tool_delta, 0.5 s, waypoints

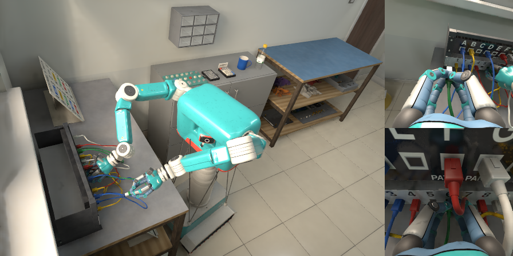R -329 1079 807, -74 54 -41, -3 58 82, 1, tips 0 1 120, 6 0 124, 0 15 123, -15 0 123. L -105 968 675, -82 40 -40, -54 -76 37, 5, tips 0 3 121, 7 0 121, 0 -15 122, -15 0 122. Base. Camera 1164, 10 66 75, 99 -14 0

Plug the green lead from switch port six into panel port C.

R500501500500499502529t500478503i520500498m500508501r492500501 L500500500500500500495t500486490i476500482m500526483r525500485 B500500501
